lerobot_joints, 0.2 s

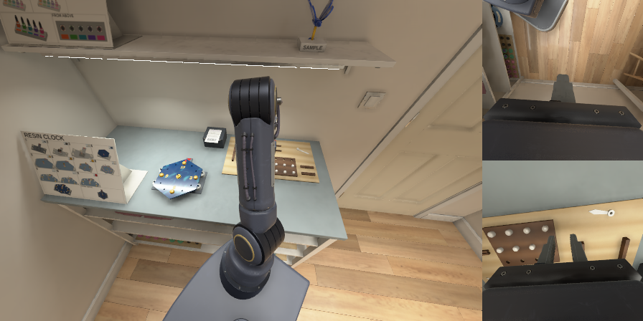R joints 11 22 -59 102 13 49 -10, 249 -552 82, -1 1 -100, 88 47 -1, 27. L joints 61 -33 12 120 -6 76 -21, 171 379 252, 1 0 -100, -48 88 -1, 0. Torso joints 535. Base. Head -54 49. Camera 17 -64 686, 39 -53 -75, -81 -59 0
{"right_j1.pos": 11.3, "right_j2.pos": 21.5, "right_j3.pos": -58.8, "right_j4.pos": 102.0, "right_j5.pos": 12.8, "right_j6.pos": 49.3, "right_j7.pos": -10.1, "right_grip.pos": 24, "left_j1.pos": 60.9, "left_j2.pos": -32.5, "left_j3.pos": 11.6, "left_j4.pos": 120.1, "left_j5.pos": -6.2, "left_j6.pos": 76.2, "left_j7.pos": -21.0, "left_grip.pos": 0, "t1.pos": 535.0, "forward.pos": 0.0, "left.pos": 0.0, "turn_left.pos": 0.0, "pan.pos": -53.7, "tilt.pos": 48.6}

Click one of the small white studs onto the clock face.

{"right_j1.pos": 21.4, "right_j2.pos": 22.4, "right_j3.pos": -57.8, "right_j4.pos": 98.4, "right_j5.pos": 16.9, "right_j6.pos": 51.0, "right_j7.pos": -14.2, "right_grip.pos": 24, "left_j1.pos": 60.9, "left_j2.pos": -32.5, "left_j3.pos": 11.6, "left_j4.pos": 120.1, "left_j5.pos": -6.2, "left_j6.pos": 76.2, "left_j7.pos": -20.9, "left_grip.pos": 0, "t1.pos": 535.0, "forward.pos": 0.0, "left.pos": 0.0, "turn_left.pos": 0.0, "pan.pos": -53.6, "tilt.pos": 48.6}
